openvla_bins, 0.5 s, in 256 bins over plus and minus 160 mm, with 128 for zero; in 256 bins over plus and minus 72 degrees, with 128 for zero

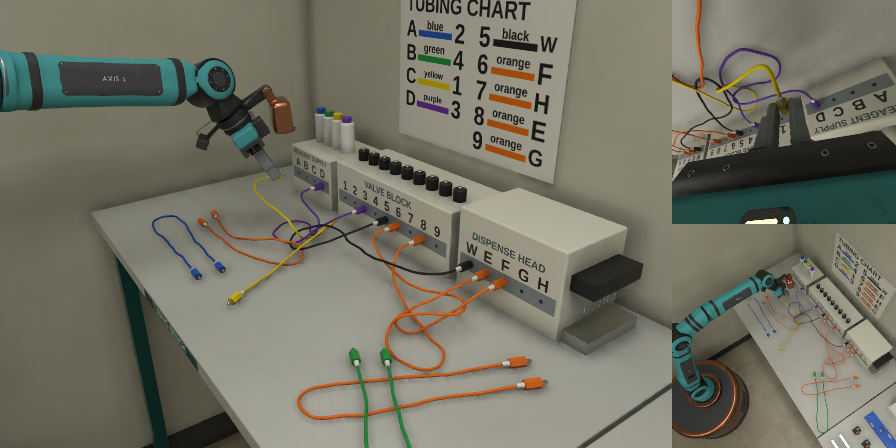R -131 -109 1244, 52 73 44, -21 -39 90, 13. Camera 1384, -3 -91 -42

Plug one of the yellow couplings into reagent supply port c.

154 142 186 128 108 117 1
